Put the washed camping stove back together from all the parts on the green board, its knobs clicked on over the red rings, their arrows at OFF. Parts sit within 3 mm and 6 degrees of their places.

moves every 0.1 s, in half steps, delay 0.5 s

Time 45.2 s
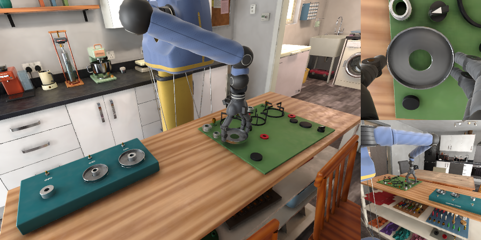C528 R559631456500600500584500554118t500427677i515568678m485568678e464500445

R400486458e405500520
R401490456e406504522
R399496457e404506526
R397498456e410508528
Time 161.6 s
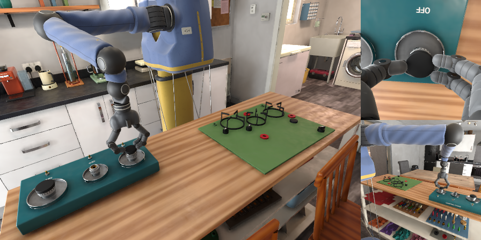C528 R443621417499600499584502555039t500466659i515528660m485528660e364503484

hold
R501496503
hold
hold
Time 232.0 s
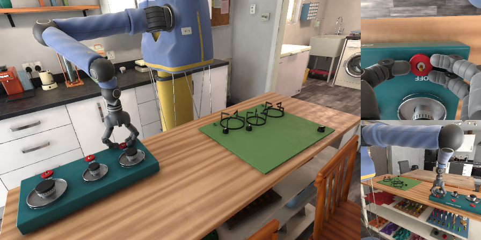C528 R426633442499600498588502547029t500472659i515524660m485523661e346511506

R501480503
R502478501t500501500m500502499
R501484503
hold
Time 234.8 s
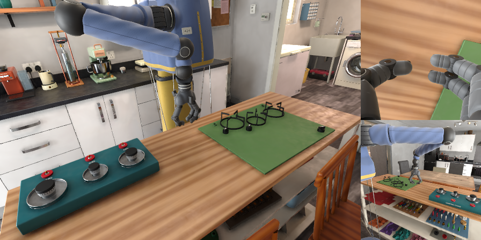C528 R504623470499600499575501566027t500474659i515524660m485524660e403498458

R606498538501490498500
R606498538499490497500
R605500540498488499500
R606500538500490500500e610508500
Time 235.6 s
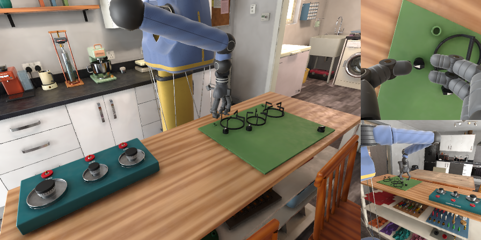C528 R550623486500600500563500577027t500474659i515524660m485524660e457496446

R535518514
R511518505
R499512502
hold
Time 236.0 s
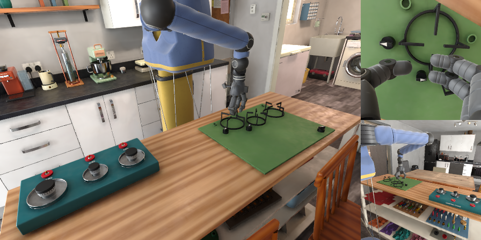C528 R572624494500600500559501581027t500474659i515524660m485524660e482497447

hold
R503496504
Rt500504500i500496500m500496500
R501504498t500505500i500495500m500495500
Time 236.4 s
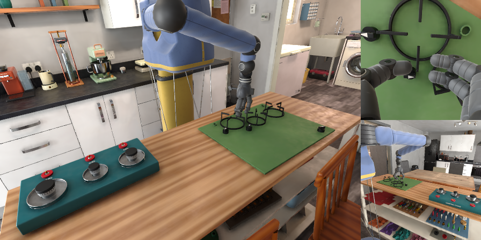C528 R578629496499600500559501581027t500474659i515524660m485524660e492501448

R499512493t500505500i500495500m500495500
R500516496t500503500i500495500m500495500
R500516500t500503500i500495500m500495500
R501514503t500503500i500495500m500495500
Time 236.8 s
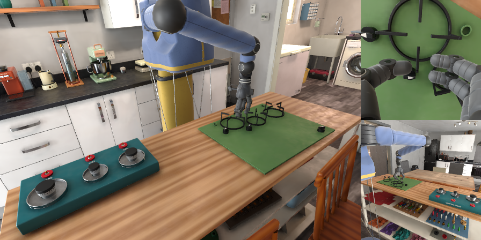C528 R578629496500600500559500581027t500474659i515524660m485524660e491502448

R501508503t500503500i500495500m500495500
Rt500504500i500495500m500495500e498500499
Rt500504500i500495500m500495500
Rt500504500i500495500m500495500
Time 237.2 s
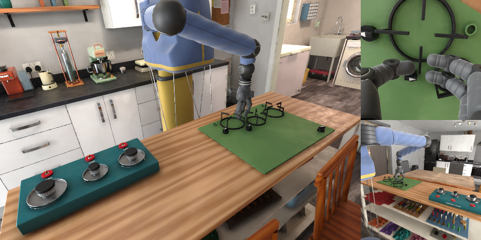C528 R578632495500600500559500581016t500480659i515518660m485518660e491503448

Rt500499500i500498500m500498500
Rt500504497i500497498m500497498
Rt500510493i500493495m500493495
Rt500514491i500490493m500490493
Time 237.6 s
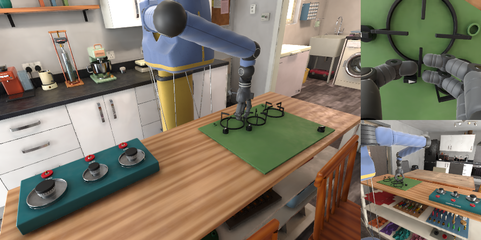C528 R578634495500600500559500581006t500484659i515512660m485512660e492505448

hold
Rt500513493i500489495m500489495
Rt500512493i500489495
hold
R498498504i500489494m500489494
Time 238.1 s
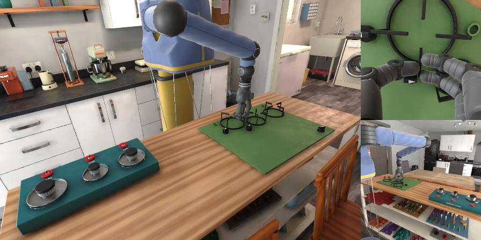C528 R578634495500600500559500581000t500487657i515509659m485509659e492504448

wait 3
R501480503
R499460502
R494434499
R484416492500498500500e464448497
R465410479e439440494
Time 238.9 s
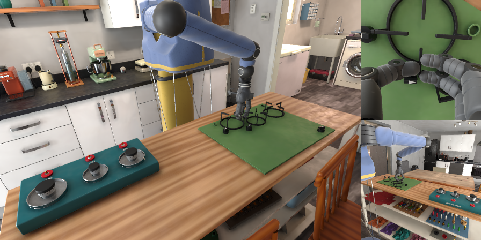C528 R578634495500600500559500581000t500487657i515509659m485509659e491505448

R444416468502498501500t500514492i500488493m500489494e417444492
R430432456502496501500i500494497m500487493e404458493
R420450449502494501500e393464497
R413468446504494502500t500512493i500495498m500485492e398450506
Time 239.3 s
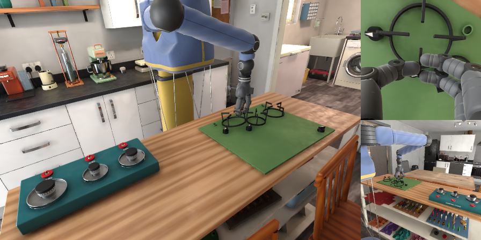C528 R577624494500600500559500581000t500487658i515508660m485508659e489500448

R412474443502494501500e398454510
R411482445501494503500i500494497m500484490e395478508
R409490444501494503500e394498510
R410494443502494501500t500513492m500483490e392504514
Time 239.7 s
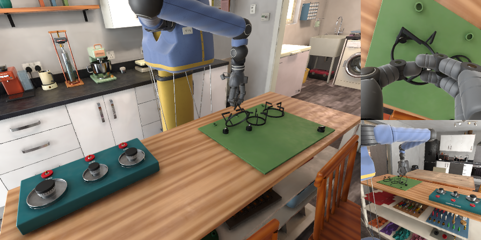C528 R564609486501600500556500583000t500490658i515501656m485510661e473488447

R410496443502494501500e395508517
R409498444502494501500e398510521
R409496444499494502500e400508524
R409496444499494502500e406510527
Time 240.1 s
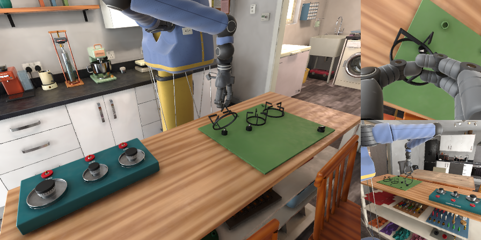C528 R545605473500600502552499585000t500490658i515501657m485509661e450480448

R409496444501494503500i500493497m500482489e412514528
R409496444501494503500e416516529
R410496443499492502500e417514532
R409496444499492502500e420514534
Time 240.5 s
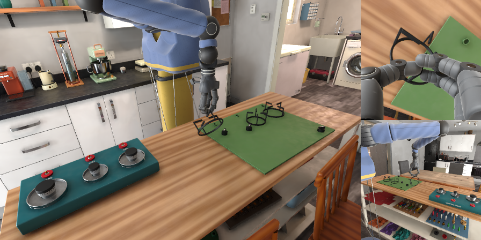C528 R523605459500600503548497588000t500490659i515501657m485509662e422481453

R409494444502494501500e429514533
R409496444501494503500t500514492i500493496m500482488e436512532
R409496444499494502500e444514531
R412496443499494502500e446516530
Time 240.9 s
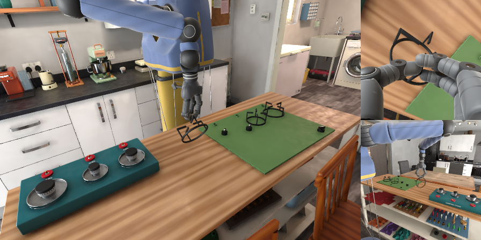C528 R505605448499600504544497590000t500490659i515500658m485509662e408483458

R410494443499494502500e454516527
R409496444501494503500i500493495m500481487e457514526
R409496444499494502500e465512523
R407502444499494502500e474514519
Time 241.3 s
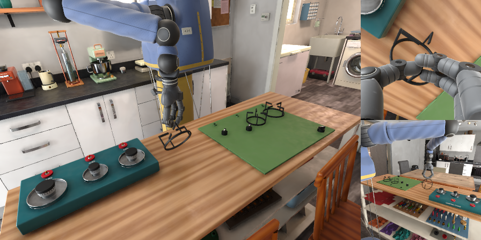C528 R485605435499600505539496592000t500490659i515500658m485509662e392486465

R408500442501494503500e477512516
R408498442500494504500t500516489m500484492e481510513
R409494444498494504500t500517488m500488495e487506509
R411496445499494502500t500500499i500506502m500506504e490510507
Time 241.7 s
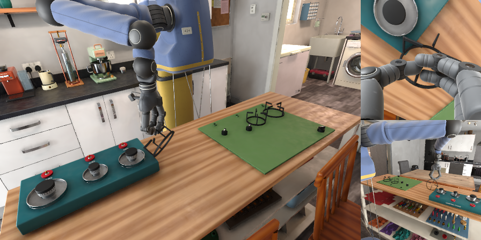C528 R466604422499600506535495593000t500489660i515500658m485509661e381489472

R409496444499494502500i500506502e494512504
R426496455498494504500t500500499e501510498
R464496477t500506496i500499499m500499500
Rt500510493i500494496m500494496
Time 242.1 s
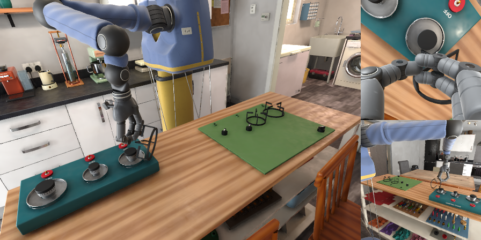C528 R446605409498600507531494595000t500492659i515500658m485500657e374491476

R505494504499500502500t500509494
Rt500505497i500497499m500497499
Rt500503499i500498500m500498500
Rt500501500i500500501m500500501
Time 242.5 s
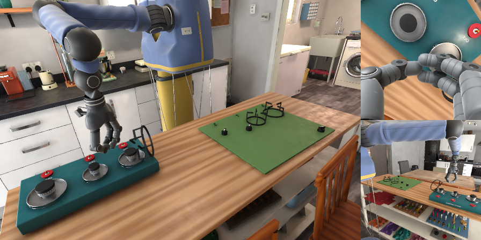C528 R429605398497600508527494596000t500492659i515505659m485505659e372493478

Rt500499500i500502501m500502501
Rt500499500
hold
hold
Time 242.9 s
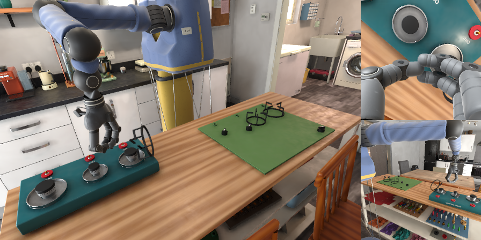C528 R429605398496600507527494596000t500493659i515505659m485505659e372493478

Rt500501499i500499500m500499500
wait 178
R502496514496498498500i500501500m500501500
R504496529491496496500t500495500i500506500m500506500
R508494544483494494500t500486502i500514501m500514501
R511494556477492492500t500482502i500518501m500518501
R515496567474490490500i500514500m500514500
R519498573470488488500t500493499
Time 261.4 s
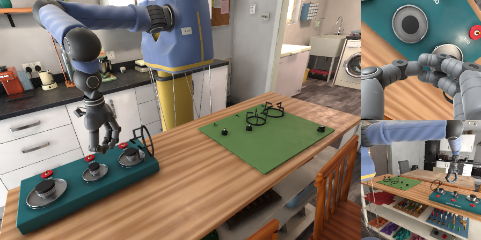C528 R429605398496600507527494596000t500492658i515506660m485506660e372493478

R520496571468488487500
R517498572468488487500
R518498570468488487500i500501500
R518500566468488487500
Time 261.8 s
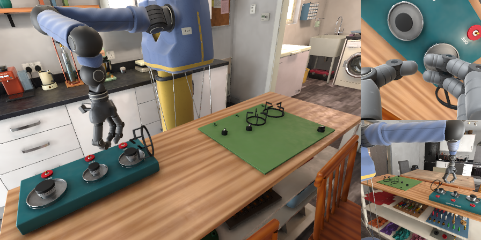C528 R430605405500600496523504597015t500480660i515517660m485517661e360499489

R518500561468486487500
R517502559467486487500
R517502554467488487500
R517504550467488487500
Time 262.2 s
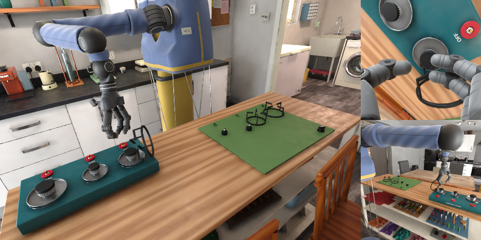C528 R434604419508596473515525596029t500473659i515525660m485525660e344512509

R517506543468486487500
R514506537468488487500
R512504526472490489500e499584630
R512506517477492492500e507578603
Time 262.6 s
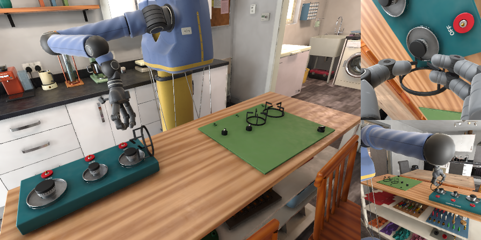C528 R438604432519586453510546588030t500473659i515526660m485525660e332526534

R515508505485494493500
R516512499493496497500
R511508494
hold
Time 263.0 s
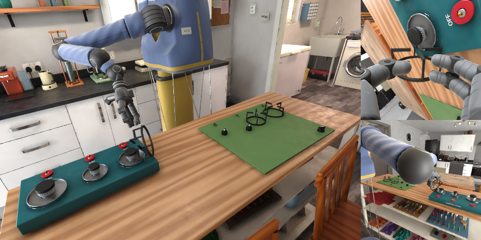C528 R442605440530571436507565576030t500473659i515526660m485525660e327540561

hold
hold
R503502497t500505500i500496500m500496500
R507506490t500506500i500495500m500495500
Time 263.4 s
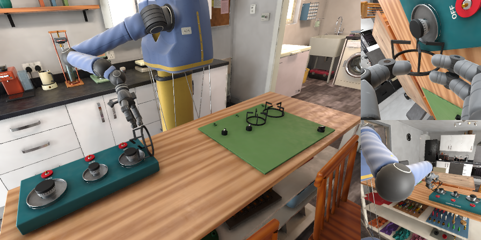C528 R444606442535562430507573568030t500473659i515526660m485525660e329550573

R509510485500502500500i500495500m500495500
R510512483t500503500i500495500m500495500
R509510485t500502500i500496500m500496500e507514485
R508506488t500498499i500499500m500499500e504512491
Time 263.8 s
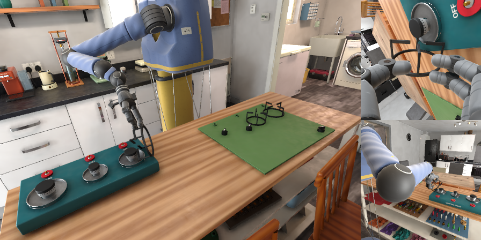C528 R445607441536562430507573568030t500473659i515526660m485525660e329551573

R506504492t500502498i500497499m500497499e501506494
R504502495t500502500i500499500m500499500e499502497
R503500499t500504498i500496498m500496498e500502500
R502498501t500509496i500492497m500492497e501504503
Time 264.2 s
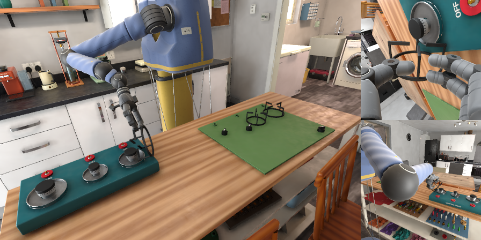C528 R446610438535562430508573568017t500479659i515519660m485519660e330552568

Rt500500501i500500501m500501501e500504504
hold
hold
R502498501
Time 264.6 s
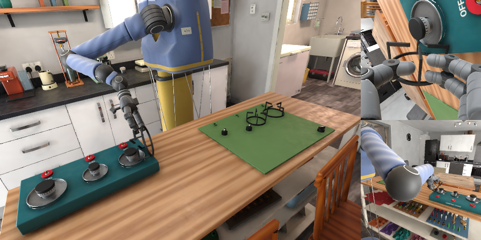C528 R447611436535562430508573568014t500480658i515517660m485517660e330552566

R503498499i500501500
R503498499
hold
hold
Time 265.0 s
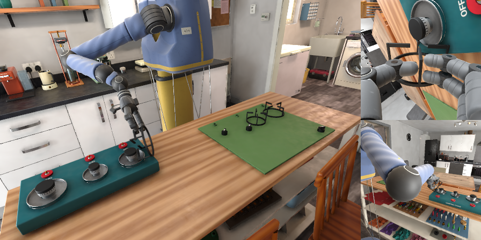C528 R447611435535562430508573568009t500483658i515515659m485515660e330552566

Rt500505500i500496500m500496500
Ri500495500m500495500
Rt500505500i500495500m500495500
Rt500504500i500495500m500495500
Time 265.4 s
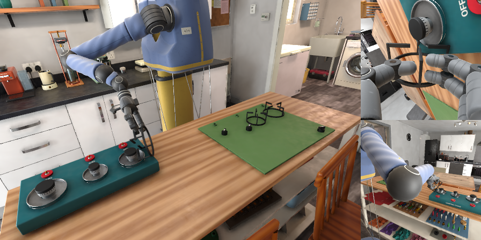C528 R448611435535562430508573568013t500482659i515517660m485517660e330552565

Rt500504500i500495500m500495500
Rt500499499i500500499m500499499
Rt500506495i500495496m500494496
Rt500514489i500489492m500488492
Rt500519487i500485491m500484490
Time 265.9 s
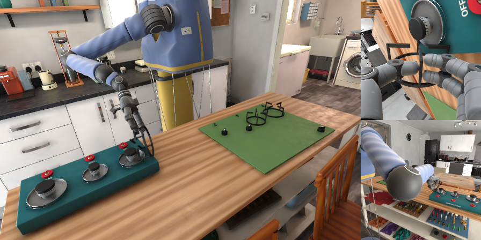C528 R448611435535562430508573568004t500486659i515513660m485513660e330552565

Rt500517488m500485491
R501494503498500499500t500517489i500485493
hold
hold
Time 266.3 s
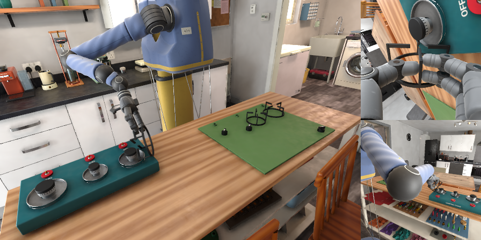C528 R448611435535562430508573568000t500488658i515510659m485511660e330552565

hold
hold
R504492502504500502500
R504486500505498503500
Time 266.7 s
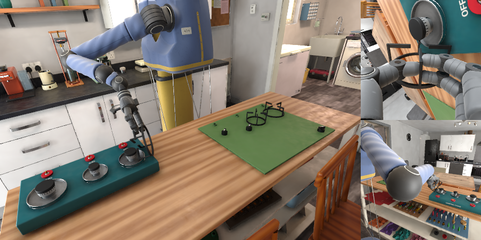C528 R447611435535562430508573568000t500489657i515509658m485510659e330552566

R509480495508498506500
R509476491512498508500
R510472489515498509500e497422417
R512470488518498508500e504410407
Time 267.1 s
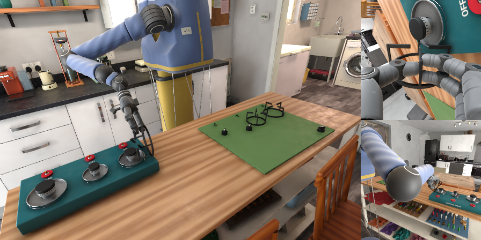C528 R447611435535562430508573568000t500489657i515509659m485510659e330553566

R518464484522496510500e513414396
R518462480524498511500
R517458477527500513500
R518458475531500514500
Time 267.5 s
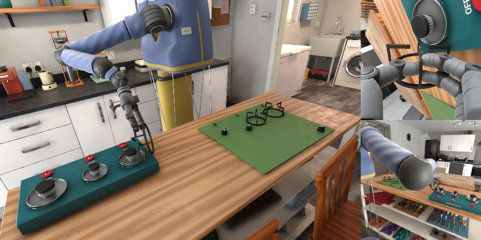C528 R449608434534568435504568573000t500489657i515509659m485510659e330544556

R521458474533500515500
R523460473533504515500
R528470473530508512500
R532480473528510511500
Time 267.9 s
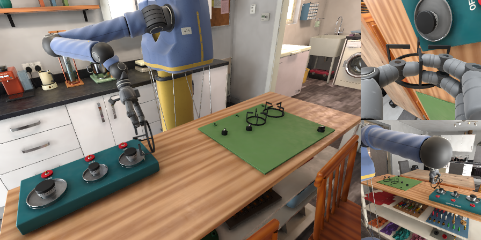C528 R452602430530580448498555583000t500489657i515509659m485510659e332527534

R530488483521512507500
R524492491511512505500
R511494501t500517489m500485492
R503494503502502501500t500512493i500491495m500488495
